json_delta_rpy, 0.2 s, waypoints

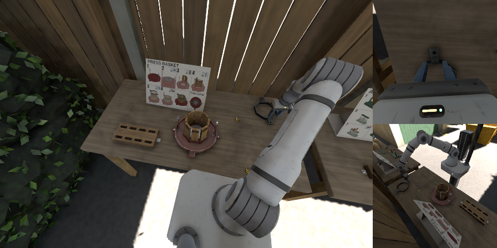R 644 -256 69, 1 0 -100, -18 98 0, 38. Base. Camera -8 166 784, 54 12 -83, 22 -98 0

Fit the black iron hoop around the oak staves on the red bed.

{"arm": {"position": {"x": 0.2, "y": 0.0, "z": -2.3}, "rotation": {"roll": 0.0, "pitch": 0.1, "yaw": 0.0}}}
